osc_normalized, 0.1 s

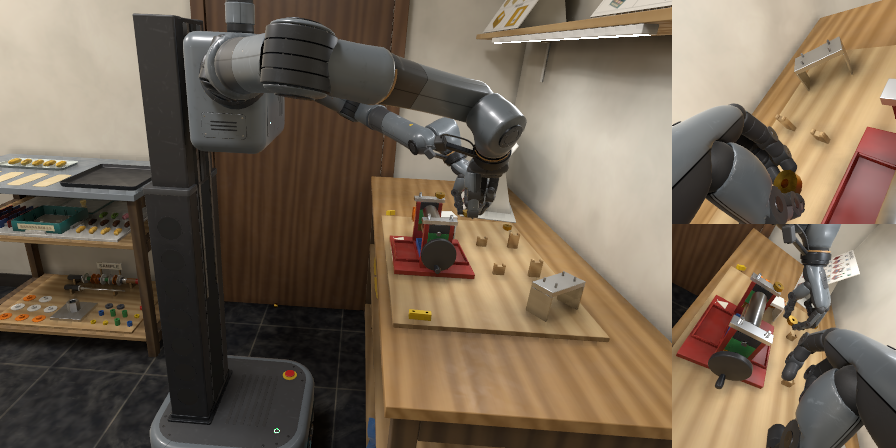R 570 -212 987, 0 1 -100, 26 97 1, 28, tips 18 16 108, 27 77 109, 6 44 75, -13 40 66. L 635 56 896, 0 -1 -100, -86 50 -1, 18, tips 17 -27 123, 25 -62 124, 6 -61 124, -13 -42 56. Base. Camera 334 -1068 1283, -4 93 -37, 100 6 4

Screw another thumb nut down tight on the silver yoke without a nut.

[0.000, 0.000, 0.000, 0.000, 0.000, 0.000, 0.43, 0.000, 0.000, 0.000, 0.000, 0.000, 0.000, 0.000, 0.000, 0.000, 0.000, 0.000, 0.000, -0.074, -0.118, 0.072, 0.007, -0.003, -0.040, 0.93, 0.000, 0.000, 0.000, 0.000, 0.000, 0.000, 0.000, 0.000, 0.000, 0.000, 0.000, 0.000, 0.000, 0.000, 0.000]
